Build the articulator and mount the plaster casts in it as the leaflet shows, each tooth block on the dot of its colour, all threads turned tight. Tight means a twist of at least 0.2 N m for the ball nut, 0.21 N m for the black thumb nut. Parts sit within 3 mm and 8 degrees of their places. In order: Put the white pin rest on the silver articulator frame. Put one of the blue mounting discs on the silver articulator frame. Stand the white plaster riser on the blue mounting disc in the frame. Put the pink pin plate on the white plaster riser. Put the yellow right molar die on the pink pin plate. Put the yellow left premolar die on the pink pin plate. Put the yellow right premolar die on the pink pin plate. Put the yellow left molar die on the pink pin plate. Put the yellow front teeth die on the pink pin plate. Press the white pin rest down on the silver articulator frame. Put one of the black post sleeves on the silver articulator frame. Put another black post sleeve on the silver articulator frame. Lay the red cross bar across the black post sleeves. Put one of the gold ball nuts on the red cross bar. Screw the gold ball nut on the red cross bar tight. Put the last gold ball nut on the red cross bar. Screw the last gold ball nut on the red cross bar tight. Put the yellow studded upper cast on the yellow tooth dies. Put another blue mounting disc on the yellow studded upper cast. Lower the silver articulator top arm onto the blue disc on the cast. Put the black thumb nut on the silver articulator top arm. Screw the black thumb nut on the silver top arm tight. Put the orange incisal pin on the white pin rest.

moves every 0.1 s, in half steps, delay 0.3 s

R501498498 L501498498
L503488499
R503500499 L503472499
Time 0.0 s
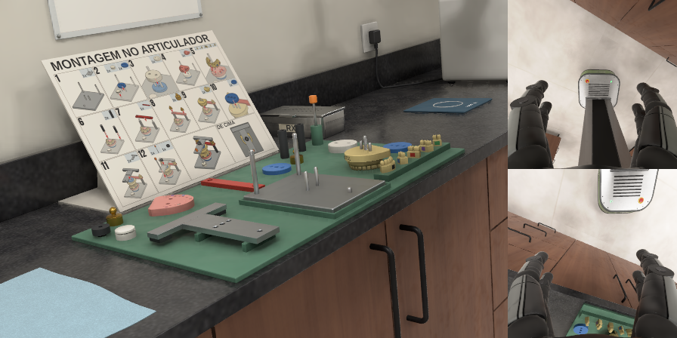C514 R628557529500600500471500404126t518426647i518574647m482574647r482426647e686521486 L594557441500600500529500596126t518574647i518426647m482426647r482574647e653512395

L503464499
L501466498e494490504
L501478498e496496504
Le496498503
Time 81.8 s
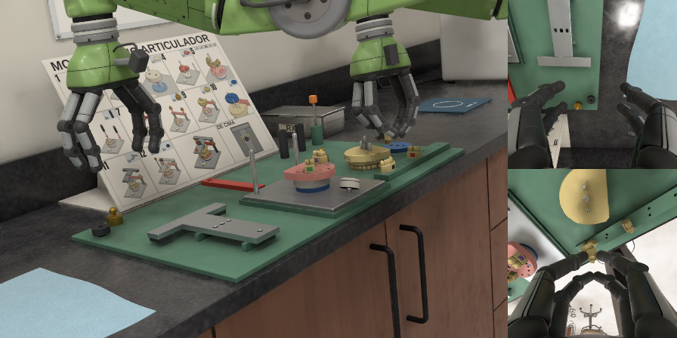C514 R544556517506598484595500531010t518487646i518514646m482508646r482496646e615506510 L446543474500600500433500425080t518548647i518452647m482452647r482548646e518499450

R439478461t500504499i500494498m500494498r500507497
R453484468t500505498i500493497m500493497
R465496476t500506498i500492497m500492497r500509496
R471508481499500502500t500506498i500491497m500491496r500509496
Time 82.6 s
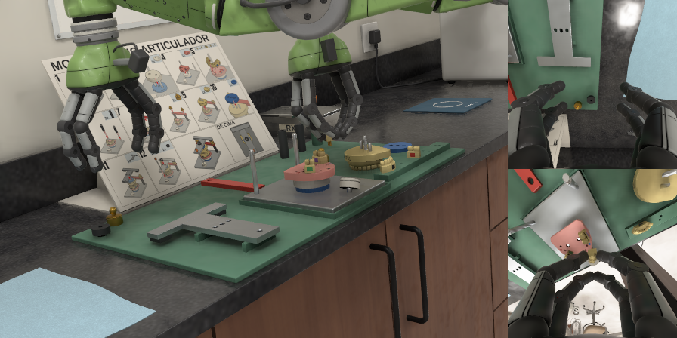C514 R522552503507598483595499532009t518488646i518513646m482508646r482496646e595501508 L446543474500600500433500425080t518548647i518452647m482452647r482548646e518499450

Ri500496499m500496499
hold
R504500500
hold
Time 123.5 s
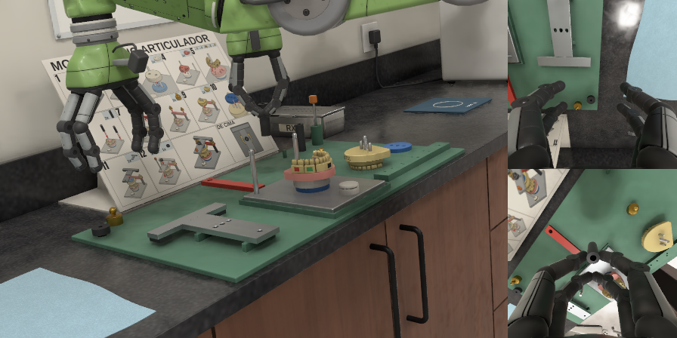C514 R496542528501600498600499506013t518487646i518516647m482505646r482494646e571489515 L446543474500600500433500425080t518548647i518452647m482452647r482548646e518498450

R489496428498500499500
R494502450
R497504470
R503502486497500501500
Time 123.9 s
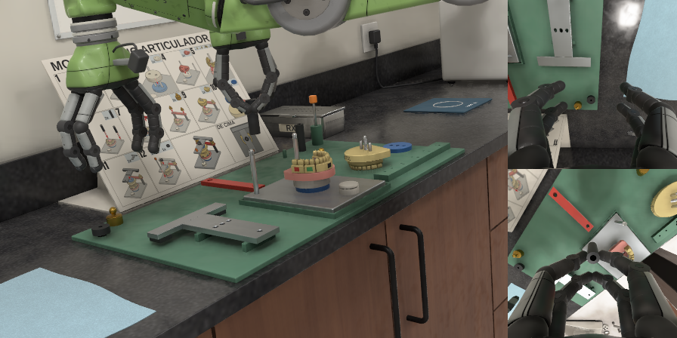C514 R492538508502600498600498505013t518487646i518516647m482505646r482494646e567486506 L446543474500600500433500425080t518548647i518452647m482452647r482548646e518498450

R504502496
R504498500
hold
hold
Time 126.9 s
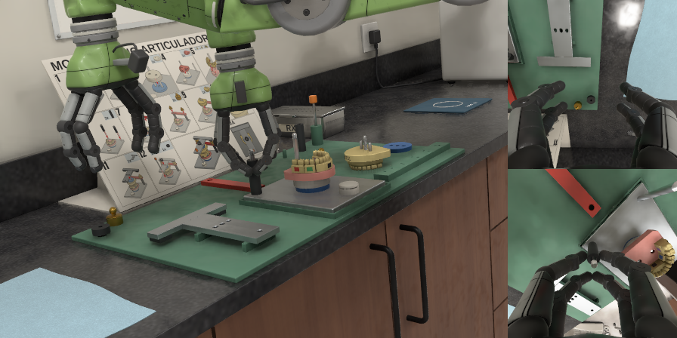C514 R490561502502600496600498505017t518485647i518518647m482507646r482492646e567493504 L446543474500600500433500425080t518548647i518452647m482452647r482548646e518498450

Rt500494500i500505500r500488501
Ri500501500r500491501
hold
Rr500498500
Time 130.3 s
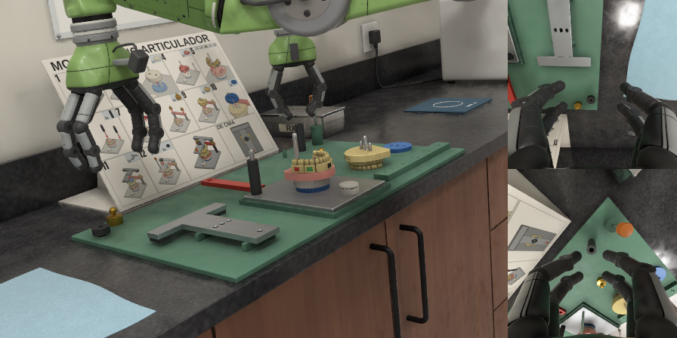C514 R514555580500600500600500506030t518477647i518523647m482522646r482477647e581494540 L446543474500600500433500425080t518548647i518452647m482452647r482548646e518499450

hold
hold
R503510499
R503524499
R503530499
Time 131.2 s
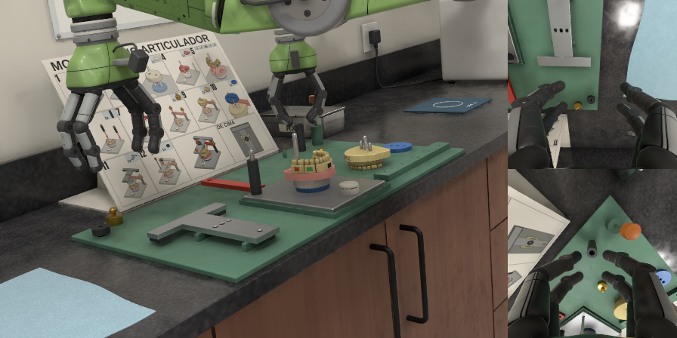C514 R514559580500600500600500506030t518477647i518523647m482522646r482477647e581495540 L446543474500600500433500425080t518548647i518452647m482452647r482548646e518499450

hold
hold
Rt500503500i500496500m500498501r500503500
Rt500506500i500494500m500496501r500505500
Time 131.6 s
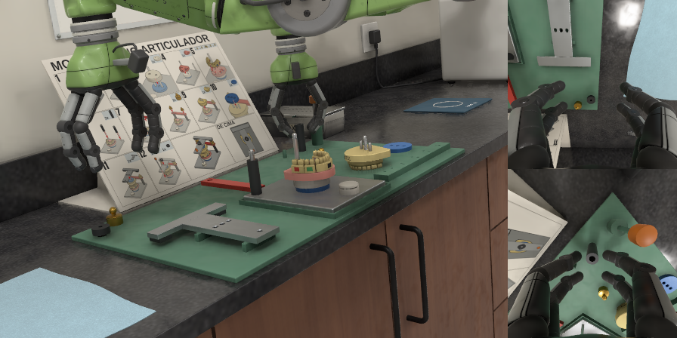C514 R514564580500600500600500506030t518477647i518523647m482522646r482477647e581496540 L446543474500600500433500425080t518548647i518452647m482452647r482548646e518499450

Rm500496500r500505500
Rt500506500i500494500m500494500r500505500
Rt500506500i500494500m500494500r500505500
Rt500506500i500494500m500495500r500505500
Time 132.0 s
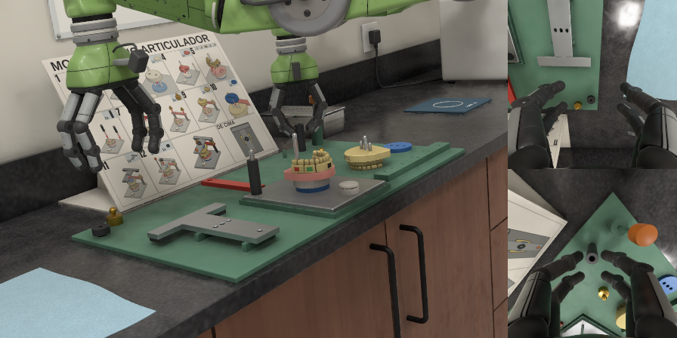C514 R514564580500600500600500506021t518482647i518519647m482520647r482481647e581496540 L446543474500600500433500425080t518548647i518452647m482452647r482548646e518499450

Rt501500500i500499500m500494500r500505500
Ri500499499m500494500r500505500
Rm500494500r500505500
Rt500501499m500494500r500505500
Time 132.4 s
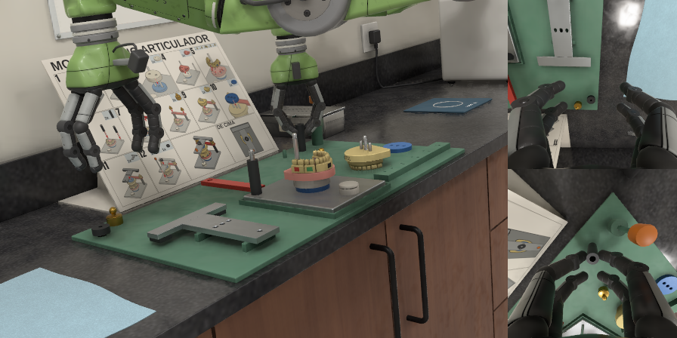C514 R514564580500600500600500506015t518486648i518516648m482514647r482486647e581496540 L446543474500600500433500425080t518548647i518452647m482452647r482548646e518499450

Rm500494499r500505499
Rr500505500
Rt500505499i500493498m500495498r500504498
Rt500507498i500490497m500493497r500507497
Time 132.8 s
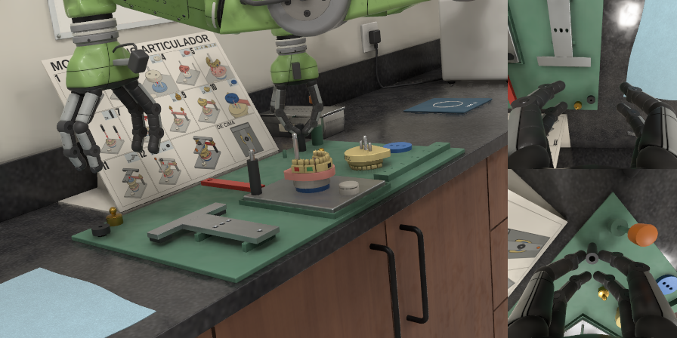C514 R514564580500600500600500506016t519484647i518516647m482508647r482491647e581496540 L446543474500600500433500425080t518548647i518452647m482452647r482548646e518499450

Rt500505498i500492497m500495497r500505497
Rt500505498i500492497m500494497
Rr500505497
Rt500506498i500492497
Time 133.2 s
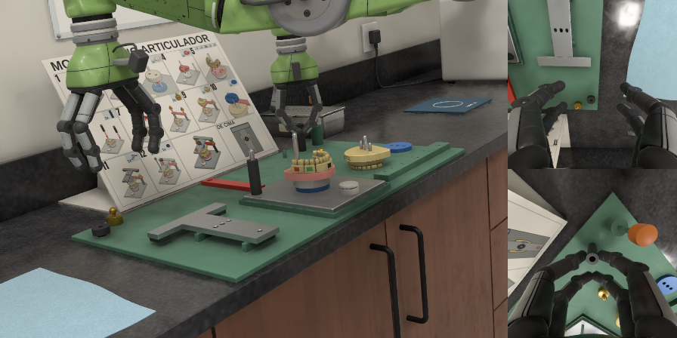C514 R514564580500600500600500506013t519486647i518515647m482506647r482493646e581496540 L446543474500600500433500425080t518548647i518452647m482452647r482548646e518499450

Rm500494497r500506497
R504496500i500491497m500493497
R504482500r500507498
R504466497t500507498
R502458483m500493497r500507497
R502456465i500490497m500492497
R500458437498500499500t500507497i500489496m500491496r500508496
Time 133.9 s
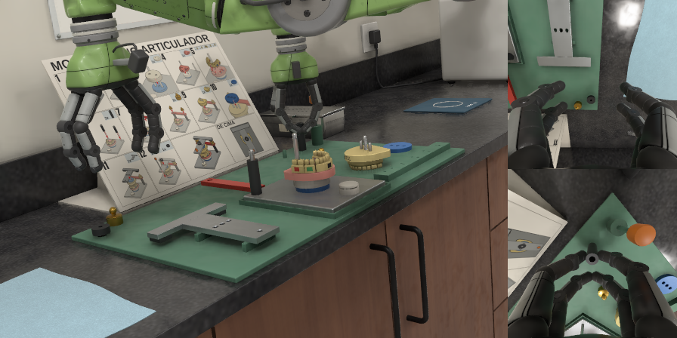C514 R514562580499600500600500506013t519486647i518515647m482505646r482493646e581496540 L446543474500600500433500425080t518548647i518452647m482452647r482548646e518499450

R497460416t500508497i500487495m500490496r500509496
R495462399t500509496i500486494m500489494r500511495
R495462394t500510496i500485494m500488494r500512495
R495462394496500498500
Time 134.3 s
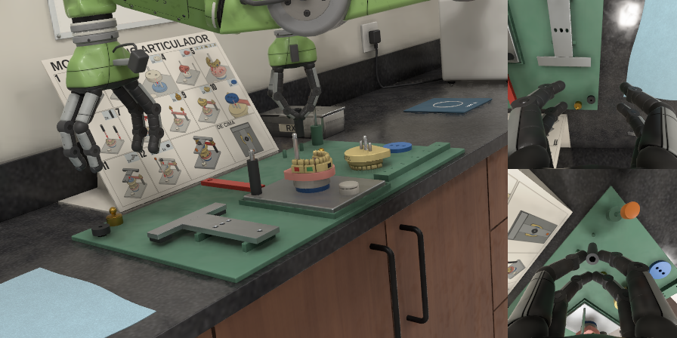C514 R513553571499600500600501506013t519486647i518515647m482505646r482494646e583497533 L446543474500600500433500425080t518548647i518452647m482452647r482548646e518498450

R496462395
R496464397
R495466399
R496476409
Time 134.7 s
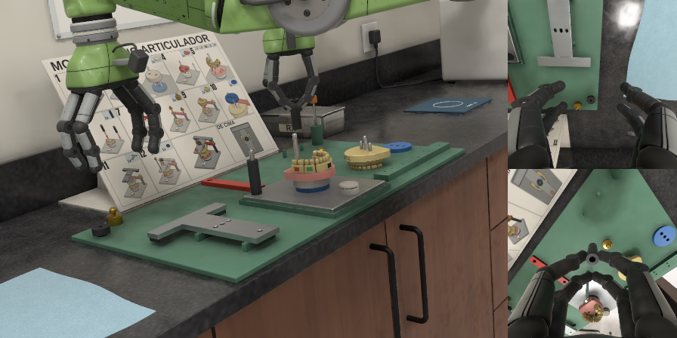C514 R511545549499600499600501506012t519486647i518515647m482505646r482494646e584498523 L446543474500600500433500425080t518548647i518452647m482452647r482548646e518498450

R498486423496500498500
R500496446
R501502467
R503502486
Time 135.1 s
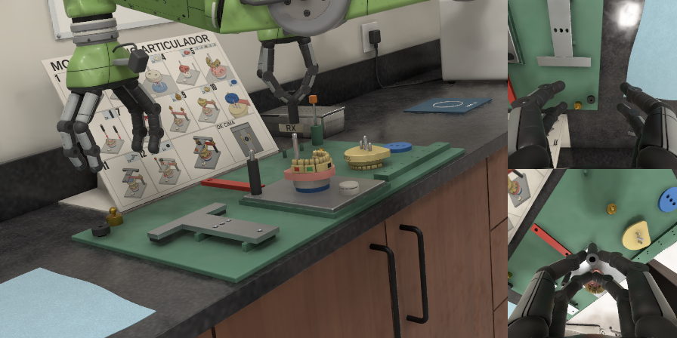C514 R510540529500600499600500506012t519486647i518515647m482505646r482494646e584497515 L446543474500600500433500425080t518548647i518452647m482452647r482548646e518498450

hold
hold
hold
hold
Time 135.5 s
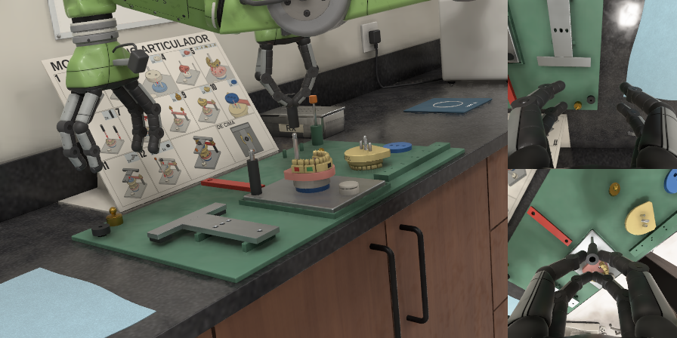C514 R509540523500600498600500506012t519486647i518515647m482505646r482494646e583497513 L446543474500600500433500425080t518548647i518452647m482452647r482548646e518498450

R504506497499500502500
R505512498
R505516498
R504512500
hold
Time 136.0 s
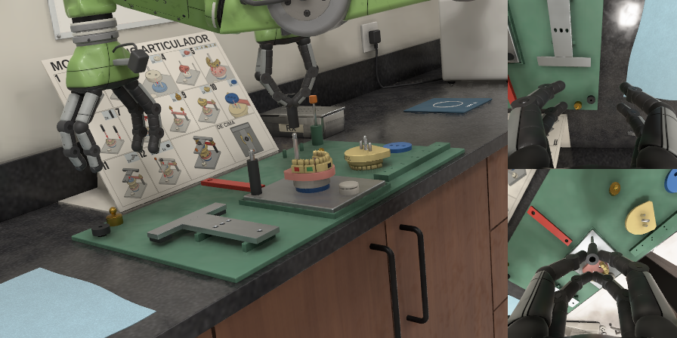C514 R509541523500600497600500506012t519486647i518515647m482505646r482494646e584498513 L446543474500600500433500425080t518548647i518452647m482452647r482548646e518499450

R504504500
hold
hold
hold
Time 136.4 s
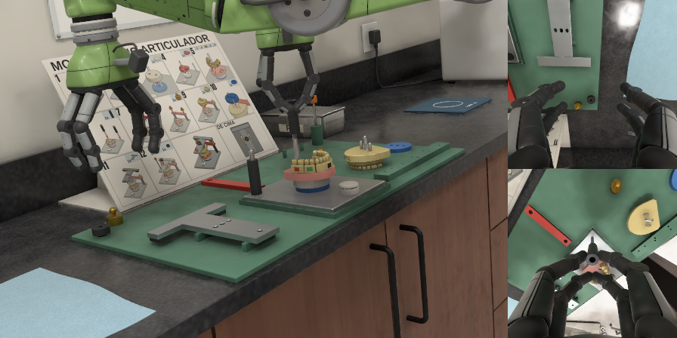C514 R509542523499600497600501506012t519486647i518515647m482505646r482494646e584499513 L446543474500600500433500425080t518548647i518452647m482452647r482548646e518498450

hold
hold
hold
hold
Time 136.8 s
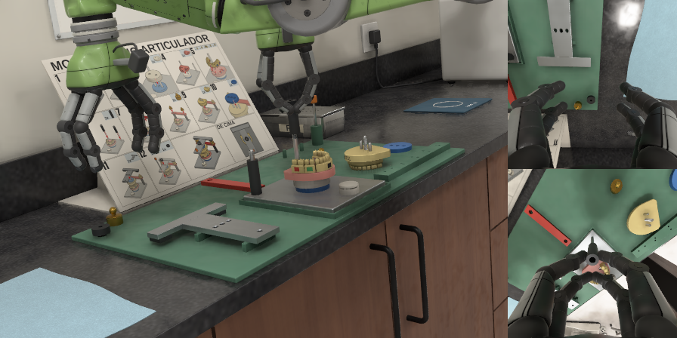C514 R509543522499600498600501506012t519486647i518515647m482505646r482494646e584499513 L446543474500600500433500425080t518548647i518452647m482452647r482548646e518498450

R504500502
R504496502
R504496502
R504498504t500508496i500487495m500490495r500510495
Rt500505498i500491497m500494497r500506497
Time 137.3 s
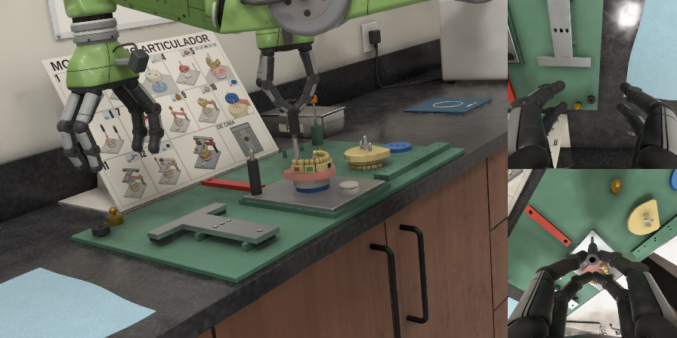C514 R509542523500600497600501506012t519486647i518515647m482505646r482494646e584499513 L446543474500600500433500425080t518548647i518452647m482452647r482548646e518498450

R504500500t500504498i500493497m500495498r500505498
R504502497i500493498
R503504499
hold
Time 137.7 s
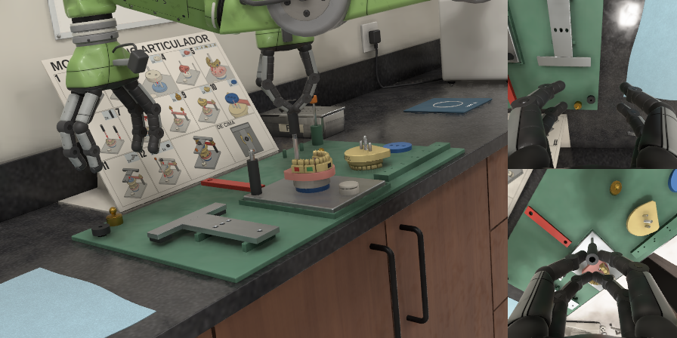C514 R509542523500600497600501506013t519486647i518515647m482505646r482493646e584499513 L446543474500600500433500425080t518548647i518452647m482452647r482548646e518498450

hold
hold
hold
R504512500
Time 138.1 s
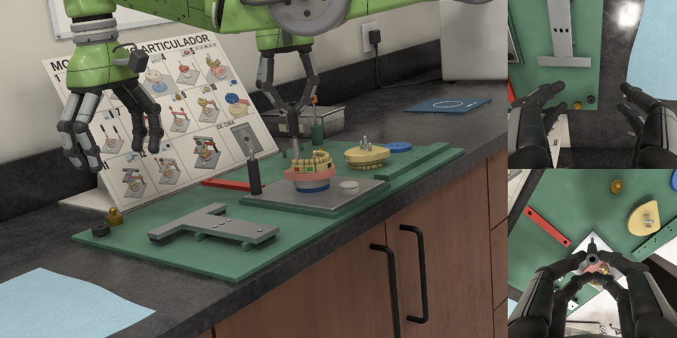C514 R509543523500600497600500506013t519486646i518515647m482506646r482493646e584499513 L446543474500600500433500425080t518548647i518452647m482452647r482548646e518498450

R504526500
R504536500
R503540499
R504544500
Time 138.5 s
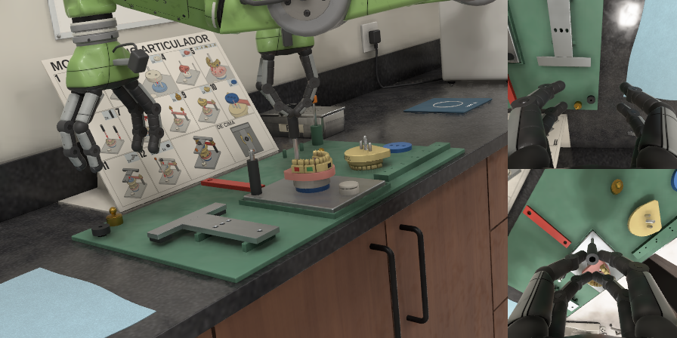C514 R509546523500600497600500506013t519486646i518515647m482506646r482493646e584501513 L446543474500600500433500425080t518548647i518452647m482452647r482548646e518498450

R504542500
R504538502
R504534502t500506498i499492497
R504526500
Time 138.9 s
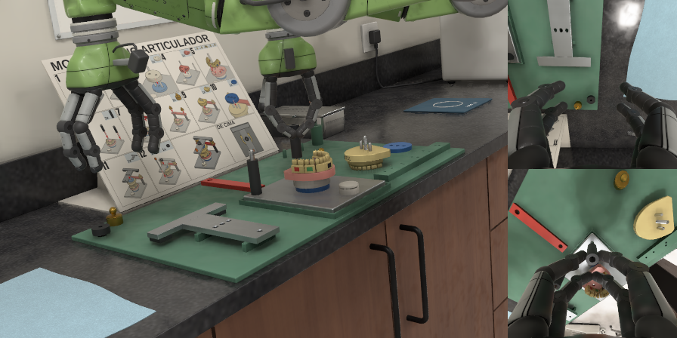C514 R509555523500600497600500506013t519485647i518515647m482506646r482493646e585505513 L446543474500600500433500425080t518548647i518452647m482452647r482548646e518498450

R504516500t500505499
R504508500i499493498
Rt500506498i499493497
Rt500507498i499491497m500493497r500507497
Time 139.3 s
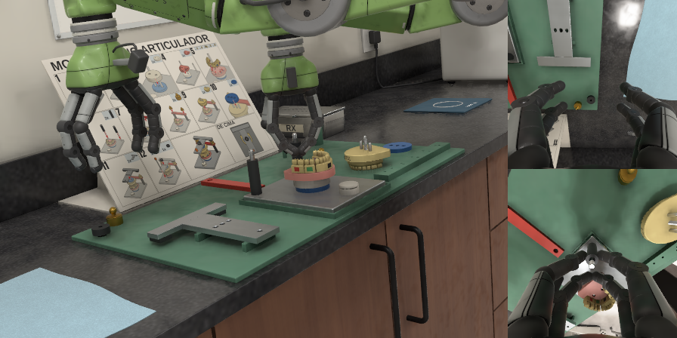C514 R509561523500600497600500506013t519486647i518514647m482506646r482493646e586508513 L446543474500600500433500425080t518548647i518452647m482452647r482548646e518498450

Rt500508497i499490496m500491496r500508496
Rt500506498i500492497m500493497r500507497
Rt500502499i500497499m500498499r500502499
Rt500499500i500501500m500501500r500499500
Rt500498500i500501500m500502500r500498500
Rt500498500i500502500m500502500r500498500
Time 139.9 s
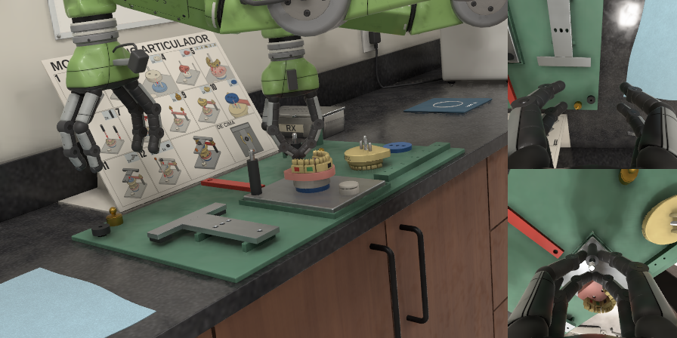C514 R509561523499600498600501506012t519486647i518514646m482506646r482493646e586508513 L446543474500600500433500425080t518548647i518452647m482452647r482548646e518498450

Rt500497500i500503500m500503500r500497500
Rt500494500i500506500m500507500r500493500
Rt500492500i500509500m500515500r500487500
Rt500495499i500506500
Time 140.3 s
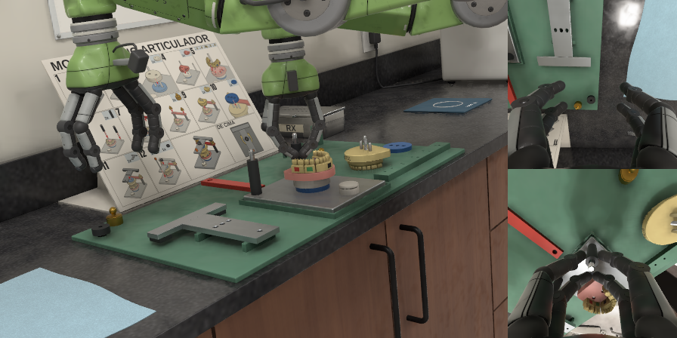C514 R509562523500600497600500506017t519483647i518516646m482508646r482491646e586508513 L446543474500600500433500425080t518548647i518452647m482452647r482548646e518498450

Ri500502500
R502498501t500501500r500496500
hold
hold
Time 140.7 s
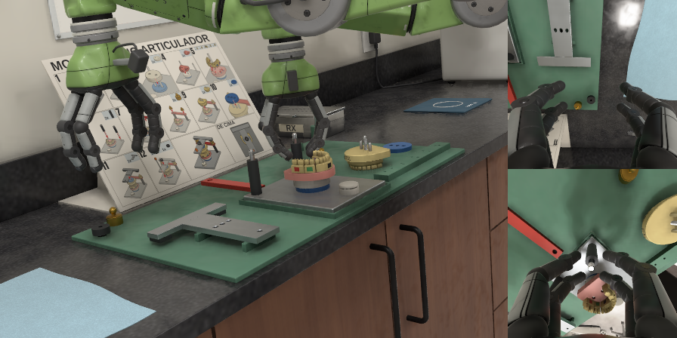C514 R509561523500600497600501506031t519476646i518523646m482520646r482480646e586508513 L446543474500600500433500425080t518548647i518452647m482452647r482548646e518498450

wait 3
Lt500501500i500499500m500498500r500501500
Lt500508502i500493501m500492501r500508502
Lt500516502i500483501m500483501r500517502
Lt500521500i500478500m500478500r500522500
Lt500518499i500481499m500481499r500518499
